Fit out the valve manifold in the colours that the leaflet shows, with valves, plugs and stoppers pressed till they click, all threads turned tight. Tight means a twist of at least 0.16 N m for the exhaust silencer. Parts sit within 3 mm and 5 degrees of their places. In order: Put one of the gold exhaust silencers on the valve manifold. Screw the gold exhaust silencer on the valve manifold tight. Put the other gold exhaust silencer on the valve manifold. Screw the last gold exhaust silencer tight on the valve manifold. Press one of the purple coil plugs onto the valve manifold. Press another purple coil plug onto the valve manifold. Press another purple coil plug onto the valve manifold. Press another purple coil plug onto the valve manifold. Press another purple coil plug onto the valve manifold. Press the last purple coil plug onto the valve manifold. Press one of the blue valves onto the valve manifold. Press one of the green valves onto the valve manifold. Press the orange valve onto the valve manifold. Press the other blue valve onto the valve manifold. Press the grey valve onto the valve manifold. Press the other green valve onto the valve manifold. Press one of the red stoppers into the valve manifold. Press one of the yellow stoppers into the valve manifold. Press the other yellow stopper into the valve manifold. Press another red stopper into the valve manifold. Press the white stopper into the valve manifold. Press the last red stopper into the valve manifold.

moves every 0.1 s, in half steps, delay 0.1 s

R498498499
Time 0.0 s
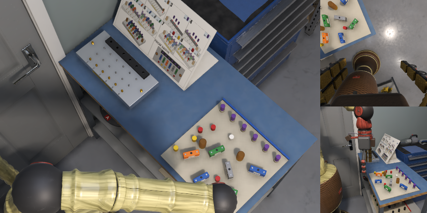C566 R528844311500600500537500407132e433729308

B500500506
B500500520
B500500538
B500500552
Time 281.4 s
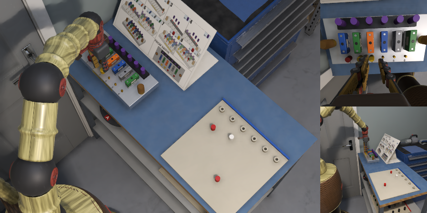C566 R440883462500600501567501426026e424752375

R589482447
R593494445
R592504444
R591504445
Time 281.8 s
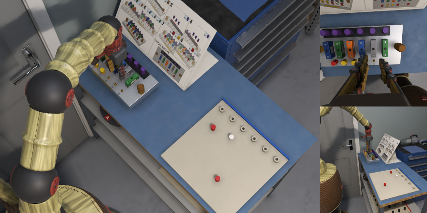C566 R459880452499600501567501426030e432750368

R591504445
R592506444
R593508445
R593508445
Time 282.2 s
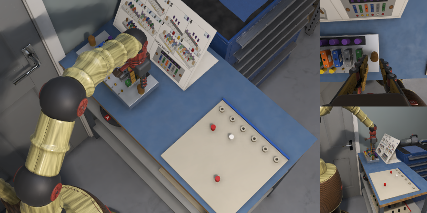C566 R478882440499600501567501426030e440750364

R592510447
R591512445
R591514445
R591514445
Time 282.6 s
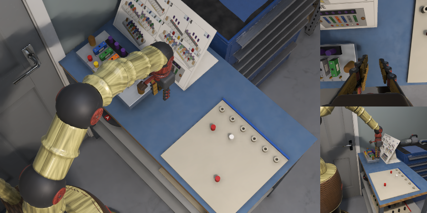C566 R498885430499600501567501426030e450751361

R591516445
R591516445
R591518445
R589520447
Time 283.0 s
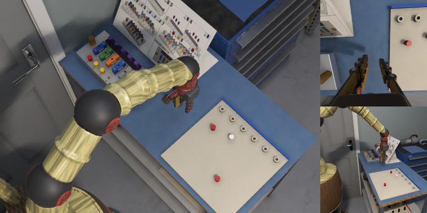C566 R517889419499600500567501426030e461756358

R582520451
R571520457
R556518465498502496500
R543512475
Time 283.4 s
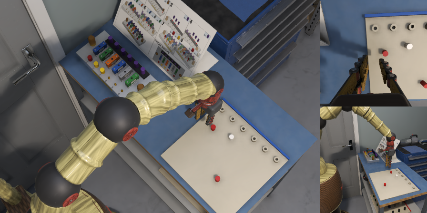C566 R533893410499600500567501426030e468760356

R526506484
R515502490
hold
R501498496
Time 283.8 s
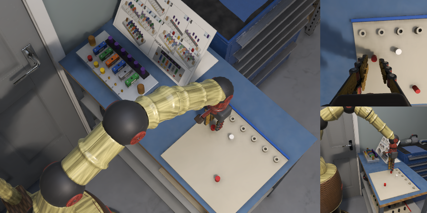C566 R540896406500600500567500425030e472762356

hold
hold
R499514499
R499530499
R497530497
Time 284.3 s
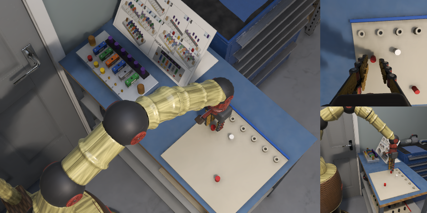C566 R540898406500600500567500425030e473764357

R500514497
R498508496
R498508496
hold
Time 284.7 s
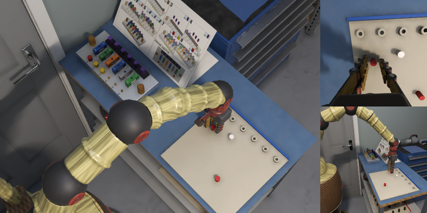C566 R540902406500600500567499425030e474765357

R500500497
R500498497501500501470
hold
hold
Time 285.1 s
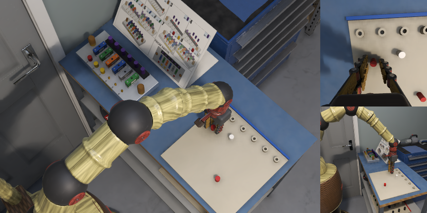C566 R540903406500600500567500425030e475766357

hold
hold
hold
hold
